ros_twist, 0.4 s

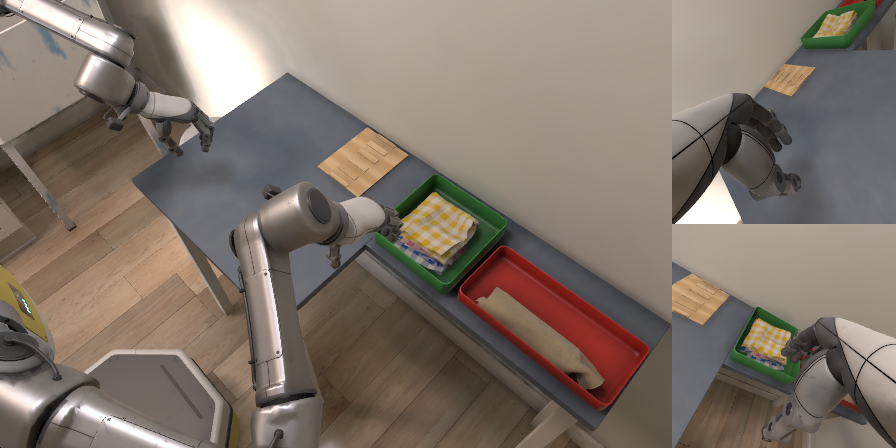R 608 -352 208, 1 4 -100, 99 -13 0, 89, tips 10 -2 134, 25 104 136, 6 103 135, -11 104 131. L 553 121 138, -3 -6 -100, -90 43 0, 40, tips 14 -23 135, 25 -79 135, 6 -79 135, -11 -80 131. Base. Camera 293 -709 968, 34 45 -83, 73 -68 -7

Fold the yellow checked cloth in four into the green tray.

finished: true
